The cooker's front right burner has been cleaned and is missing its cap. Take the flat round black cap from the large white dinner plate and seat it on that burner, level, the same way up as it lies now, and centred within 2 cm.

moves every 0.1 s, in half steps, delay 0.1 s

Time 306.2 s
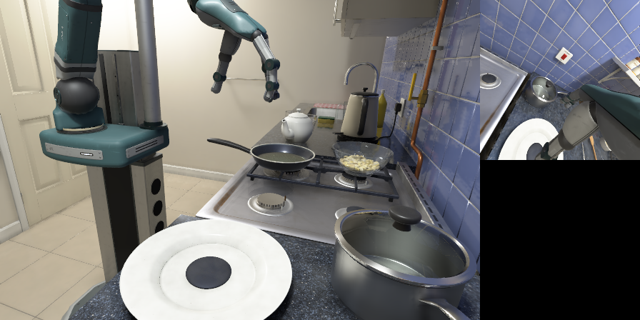C519 R502511366500600500576500435096t515488623i521606624m504606625e409450438

hold
Rm500498500
Ri498500500m500481499
Ri496500500m500456485
Ri495500500m501444462
Rm502457456
Ri498500500m502480467
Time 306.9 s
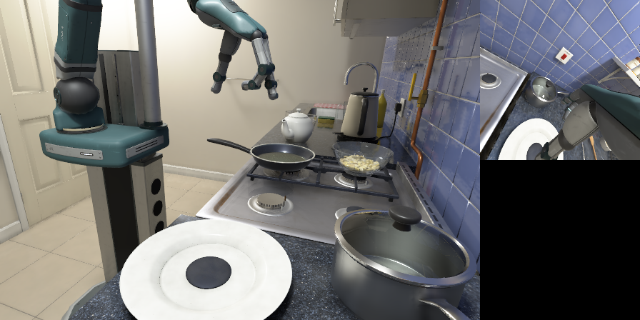C519 R502511366500600500576500435077t515488623i517605624m505554601e409450438

hold
Rm501498493
Rt500501500i499499500m500500495
R496512495t500511501i499489501
R492530486500502500500t500512501
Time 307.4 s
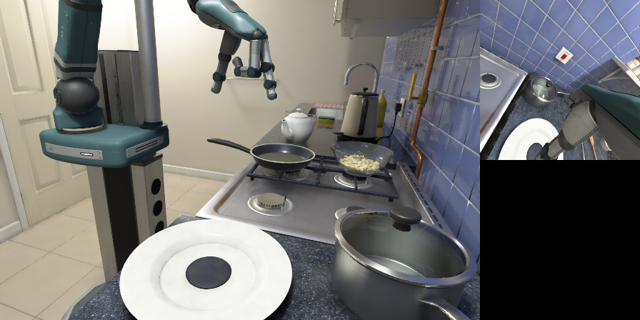C519 R502511366500600500576500435070t515489623i515604624m506543575e409450438

R486550475500506500500t500512500i500489500
R484568465502508501500t500512501i500489501m500500499
R480582460501508502500t500504500i500496499m500499500
R480590458501508502500t500507500i500493500m500500499
R478592460501508502500t498499499i500502499m500500501
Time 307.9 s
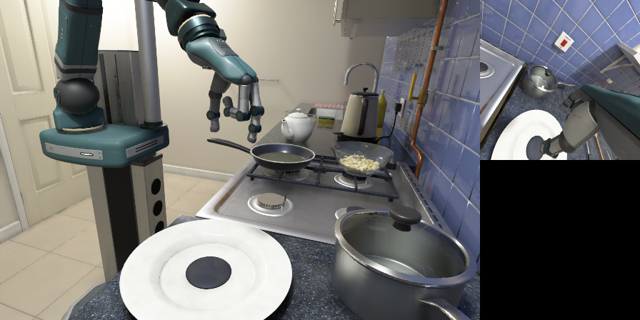C519 R498528358499600501573502431045t515505625i515588625m506543574e412452434

R478592460500508500500i500502499
R479594462500506500500t500497499
R481594464501506502500t500499500
R482590468501506502500t501499500
R486582475
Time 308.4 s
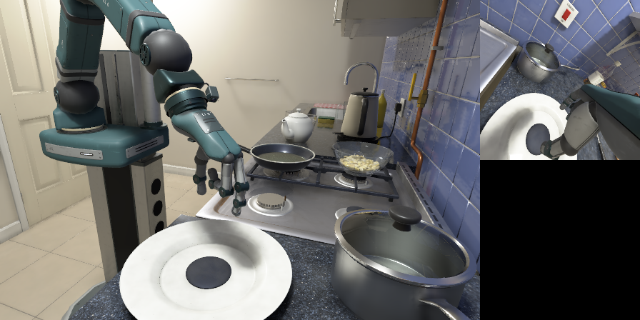C519 R493554348498600503568503427047t514504624i515589624m506543575e417460424

R488570481500504500500
R492556486
R493542491
R496528495500500500500
R497516497
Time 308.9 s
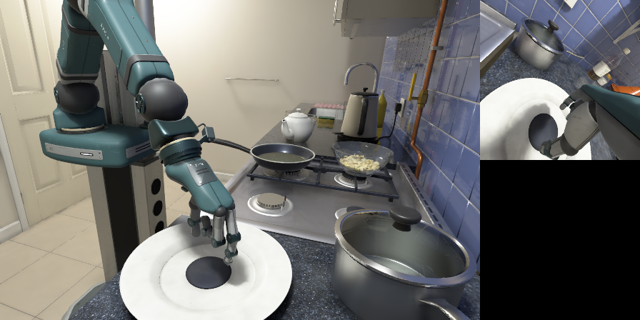C519 R490570344497600503566504425047t515504624i515589624m506543575e421467417

hold
R500500500500500500500
R500498500
hold
R498512499
R498532499
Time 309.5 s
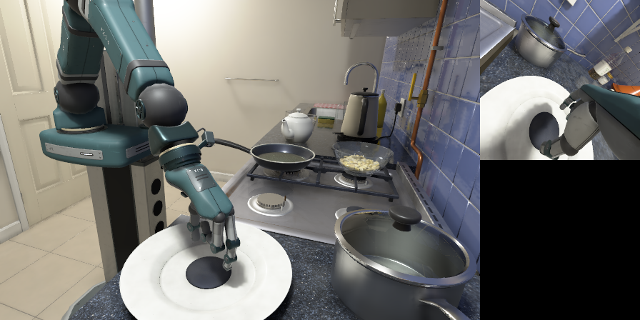C519 R490571344497600503566504425047t515504624i515589624m506543575e421468416

R498542499
R498540501
R498532501
R498526501
R499526502
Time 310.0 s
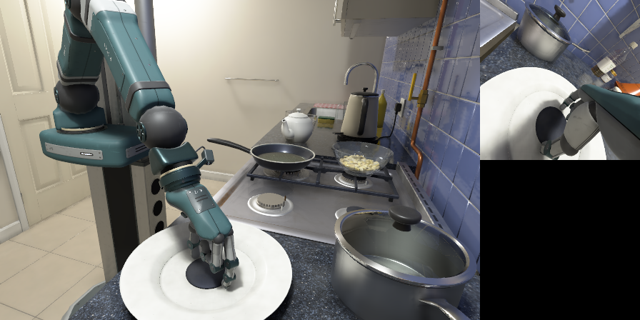C519 R490580343498600502566503425047t515504624i515589624m506543575e423472414

R499528502
Rt499501500i501501501
R496524501
hold
R496524501506500505500i501502502
hold
Rt499501499
Rt501501499i501502500
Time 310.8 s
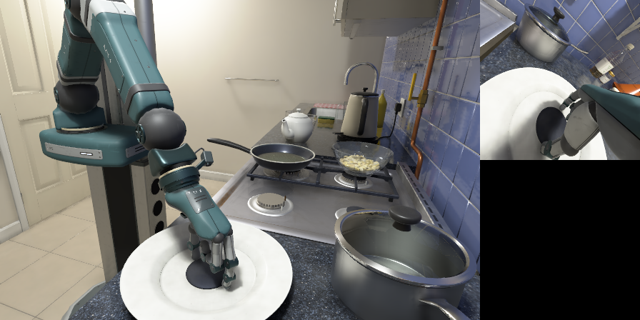C519 R490580343500600500566500425047t514504624i515588624m506543575e424472413

Rt501504495i500497493
Rt501504493i500496492
Ri500495492
Rt501506491i501493493
R497516503t501506492i501492493
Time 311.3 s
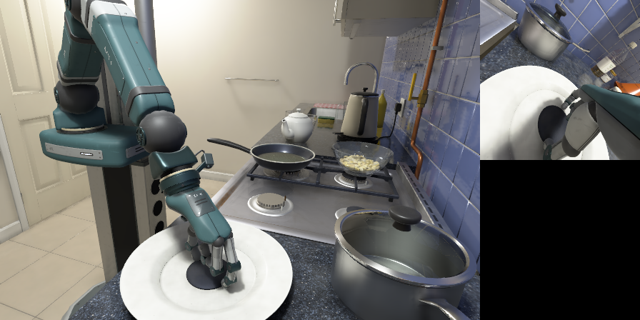C519 R490582343499600502566502425042t515508617i515587616m506543575e424473413

R497516503t501505495i501496500
R499514502t499505501i501492502m500500499
R499516502t498508502i501487503m500500497
R499522502t498510501i501485501
R497524503t499512500m500500497
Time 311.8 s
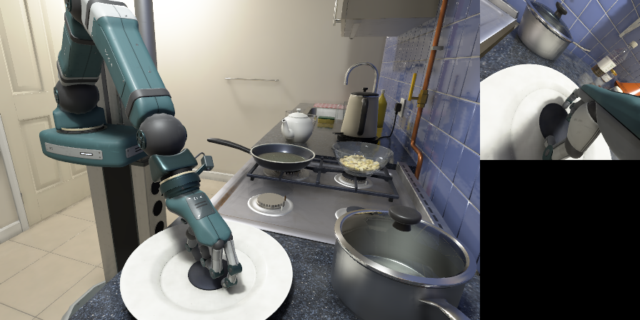C519 R490582343499600501566502425041t516509613i515587613m506544574e424473413

R495526504t500512498i502486498m500500497
Rm500500497
R497526503
Rm500500497
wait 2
R501508510m500500497
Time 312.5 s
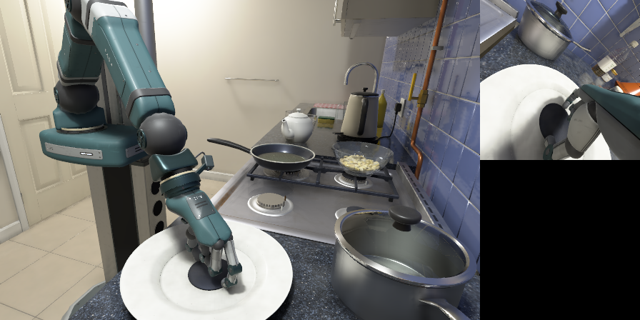C519 R490582343498600502566502425040t516510614i515587613m506544567e424474413

R506490519502498501500
R515472539502492501500
R525458559501488502500m500501498
R535462579500486500500
R544470594500482500500
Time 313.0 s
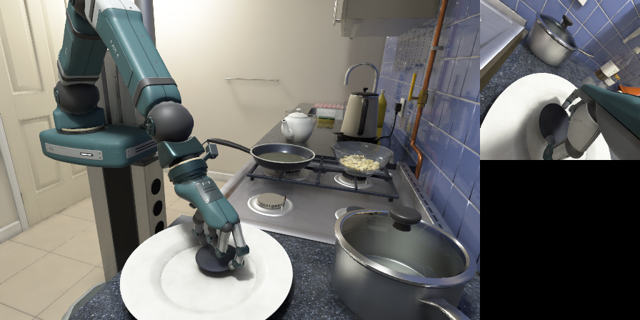C519 R493577351497600503569504428040t516510614i515587614m506544564e424469418

R546480603500480500500
R547486605500480500500
R549492605502480499500
R549498607502480501500
R549504607500478500500
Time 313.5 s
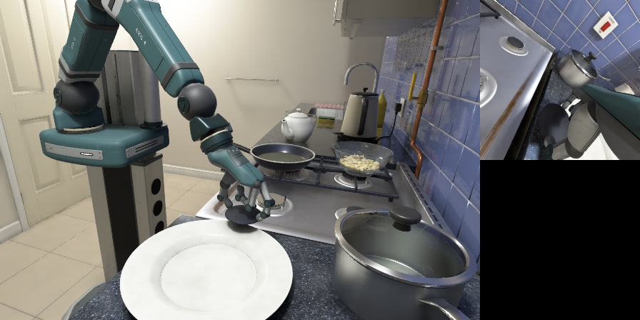C519 R505572377497600502581503442041t516510614i515587614m506545563e426462430

R549508605500478500500
R548512601502480499500
R544516594502482499500
R536520581500484500500
R531520570500486500500
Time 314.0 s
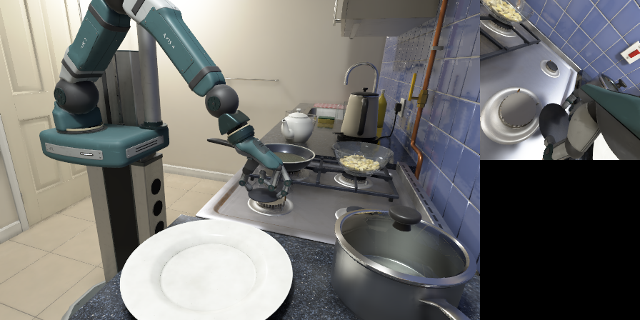C519 R517575403496600501591504458041t516510614i515587614m506545563e432463439

R524522555502490499500
R518524543502492499500
R512520528
R507516517500496500500
R503510510
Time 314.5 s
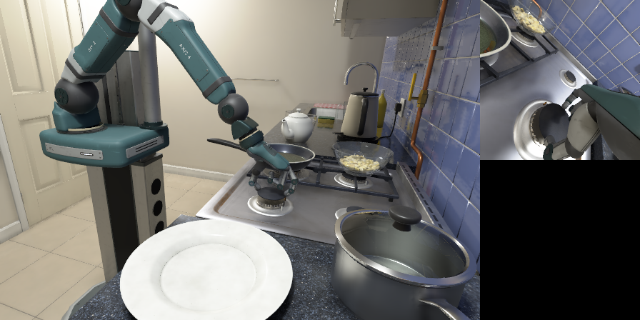C519 R523581416496600501594504466041t516510614i515587614m506545563e437466443

hold
hold
hold
R498500501
R494504502
R492506502
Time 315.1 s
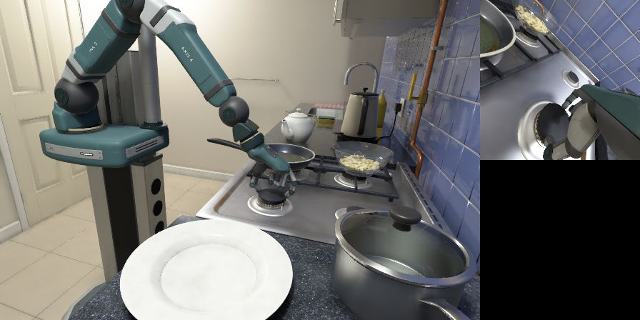C519 R523583418496600501594504468041t516510614i515587614m506545563e438467443

R492506502
R496508501
R498510501
R498512501
R498512501
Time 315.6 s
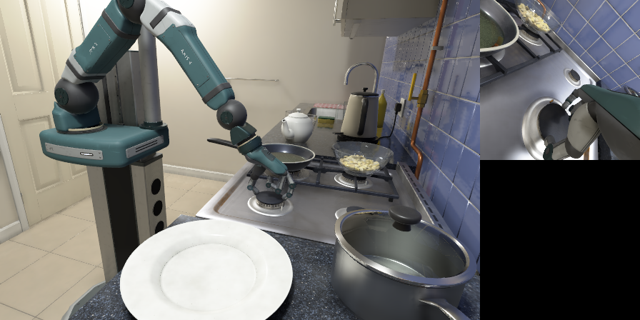C519 R522585418496600501594504467041t516510614i515587614m506545563e438467443

R500498500
hold
hold
hold
hold
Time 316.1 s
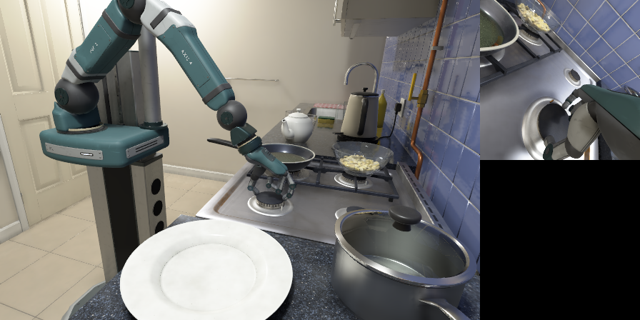C519 R522585418496600501594504467041t517510614i515587614m506545563e438467443

hold
R498498501t500506499i501492499
Rt500501500i500499500
R500496500t500498503i500502503
R500492500t500495507i500502506
R498488501t500493509i500510510m500499502
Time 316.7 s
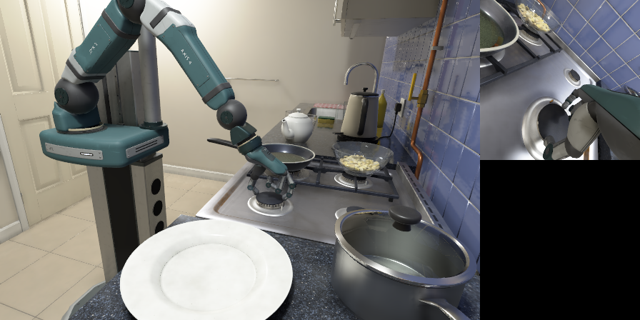C519 R522584418496600501594504467042t517509616i515588615m506545563e438467443

R498486501t500483507i501517507m500499506
R498476501t499484503
R496466501t500487500m500500506
R490450503t499494499i500501500m500500506
R481436506
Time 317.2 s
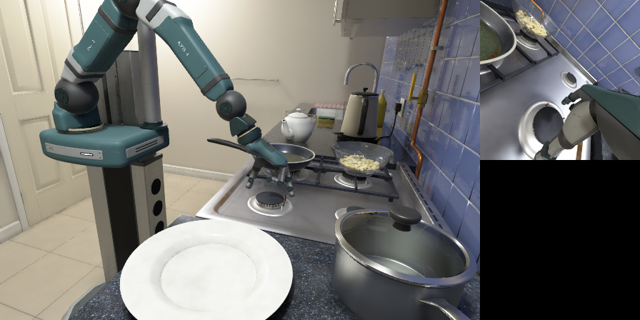C519 R522578418496600501594504467070t516490624i516606624m506544570e435464444

R467430509
R456432515
R451444516
R451460516
R460476512
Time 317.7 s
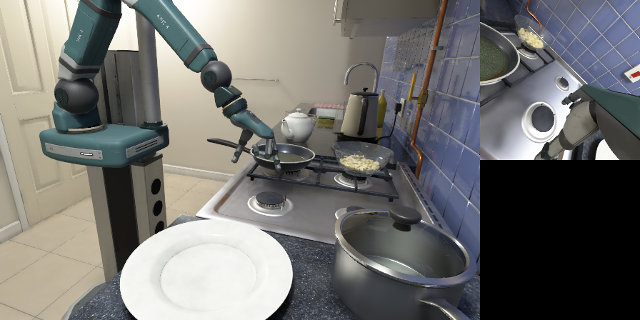C519 R511561422496600501594504467072t516488623i516606624m506543574e421453449

R473486508
R487494504
hold
hold
hold
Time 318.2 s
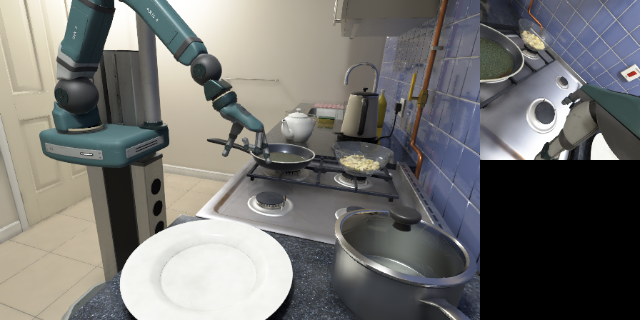C519 R506558423496600501594504467072t516488623i516606624m506543574e415449451

hold
hold
hold
hold
hold
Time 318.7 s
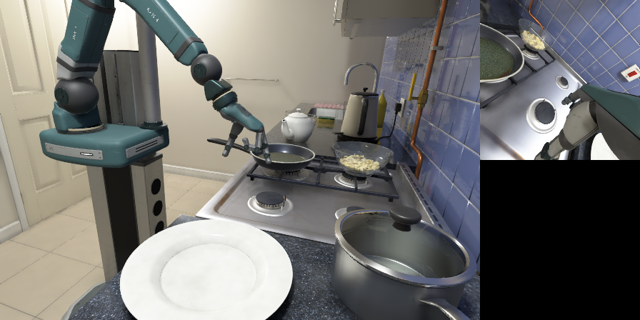C519 R506558423496600501594504467072t516488623i516606624m506543574e415449451

hold
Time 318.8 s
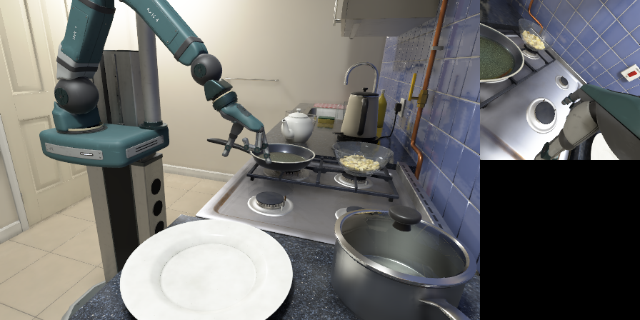C519 R506558423496600501594504467072t516488623i516606624m506543574e415449451

hold
hold
hold
hold
hold
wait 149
done
